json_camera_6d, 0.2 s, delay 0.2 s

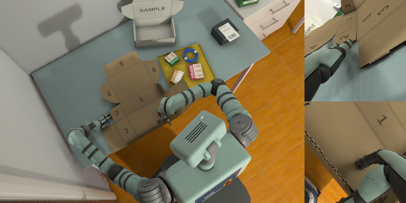R 73 96 1494, 32 65 69, -52 -48 70, 81, tips 13 -5 104, 17 89 104, 3 88 105. L -294 147 1549, 16 20 97, -64 77 -5, 25, tips 46 -87 63, 23 -120 81, 4 -129 85. Base. Camera 2256, -2 -34 -94
{"right": {"position": [0.073, 0.096, 1.494], "rotation": [-0.792, 0.581, -0.187, -0.522, -0.485, 0.702], "gripper": 0.081, "thumb": [0.013, -0.005, 0.104], "index": [0.017, 0.089, 0.104], "middle": [0.003, 0.088, 0.105]}, "left": {"position": [-0.294, 0.147, 1.549], "rotation": [0.755, 0.605, -0.254, -0.635, 0.770, -0.054], "gripper": 0.025, "thumb": [0.046, -0.087, 0.063], "index": [0.023, -0.120, 0.081], "middle": [0.004, -0.129, 0.085]}, "base": [0.000, 0.000, 0.000]}

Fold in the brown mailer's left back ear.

{"right": {"position": [0.074, 0.098, 1.498], "rotation": [-0.792, 0.580, -0.190, -0.514, -0.465, 0.721], "gripper": 0.081, "thumb": [0.013, -0.005, 0.104], "index": [0.017, 0.089, 0.104], "middle": [0.003, 0.093, 0.105]}, "left": {"position": [-0.267, 0.143, 1.542], "rotation": [0.680, 0.681, -0.271, -0.701, 0.713, 0.031], "gripper": 0.025, "thumb": [0.046, -0.087, 0.063], "index": [0.023, -0.121, 0.081], "middle": [0.004, -0.129, 0.085]}, "base": [0.000, 0.000, 0.000]}
